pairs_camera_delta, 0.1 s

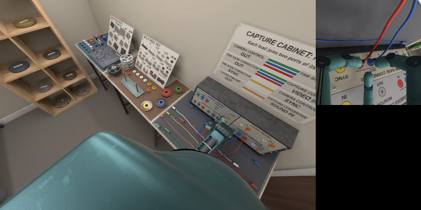R 367 117 740, 14 -26 96, -55 -82 -14, 26, tips 0 -22 137, 19 11 136, -18 10 136. Base. Camera 1614, 0 -55 -84

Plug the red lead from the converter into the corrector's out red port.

position x=-11 y=+11 z=-20 rotation rx=+1.7 ry=-0.6 rz=+2.7 index index_x=+0 index_y=+0 index_z=+1 middle middle_x=+0 middle_y=+0 middle_z=+0 | base forward=+0 left=+0 turn_left=+0.0
